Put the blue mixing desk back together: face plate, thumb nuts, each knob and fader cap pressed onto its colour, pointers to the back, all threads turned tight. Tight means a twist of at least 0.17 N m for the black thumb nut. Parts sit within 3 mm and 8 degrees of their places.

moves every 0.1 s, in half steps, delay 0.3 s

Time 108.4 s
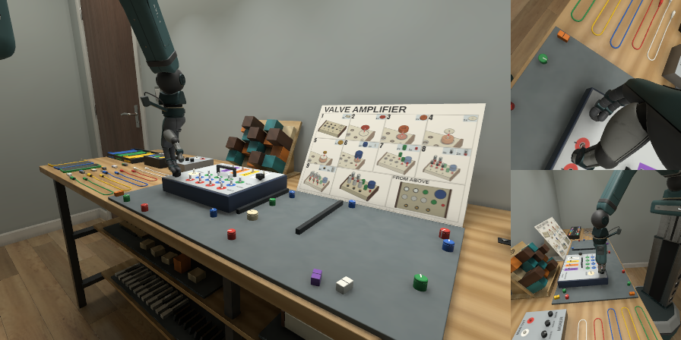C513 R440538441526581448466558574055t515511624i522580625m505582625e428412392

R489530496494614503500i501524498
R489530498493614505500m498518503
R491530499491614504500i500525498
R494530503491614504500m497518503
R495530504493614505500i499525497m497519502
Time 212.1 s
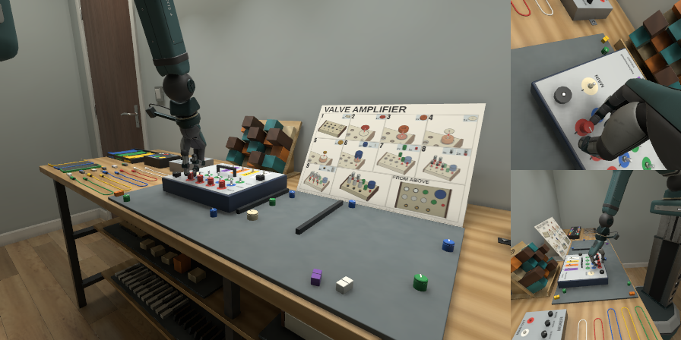C513 R451543437490596472532529590011t515528624i516565625m507544575e437406387

hold
Ri499499500
hold
hold
hold
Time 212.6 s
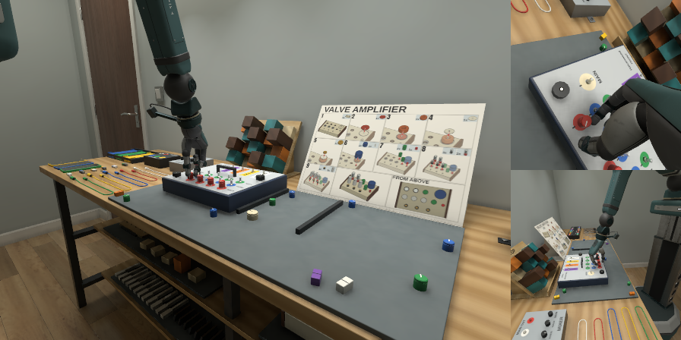C513 R453543436490596472533529590011t515528624i516566625m507544575e438405387

hold
R504500500500502500500
R505500503
R502500508500500500500
R496500511500498500500
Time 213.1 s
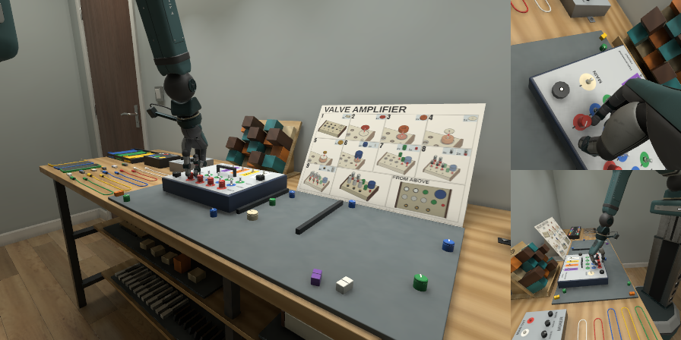C513 R453543436490596472533529590011t515528624i515565625m507544575e438405387

R490500513
R489498510500496500500
R492498502
R494500494
R500500493
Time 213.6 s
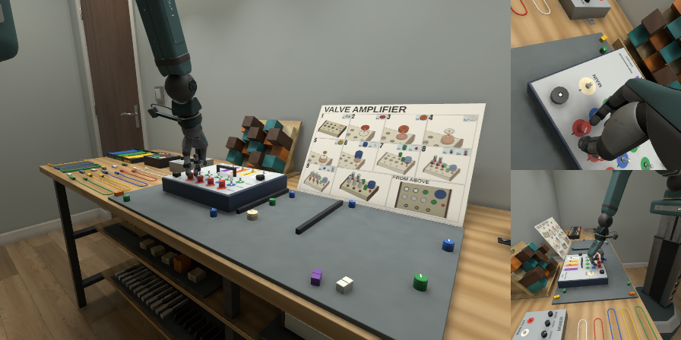C513 R452543438490596472533529590011t515528624i515565625m507544575e438406387

R505500496500502500500
R505500496
R503500495
hold
hold
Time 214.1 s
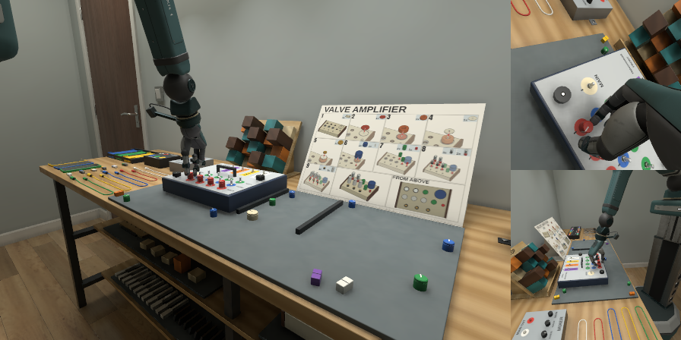C513 R452543437490596472532530590011t515528624i515565625m507544575e438406387

hold
hold
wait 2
R499500502
hold
hold
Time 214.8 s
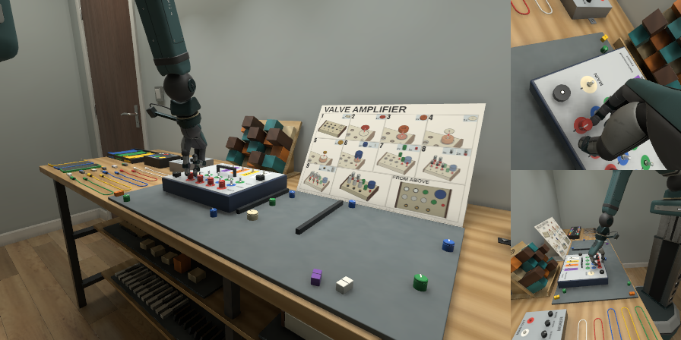C513 R452543437490596472532530590011t515528624i515565625m507544575e438406387

hold
hold
R503500502
R506498506
R506490506495502501500
R504482505491502504500
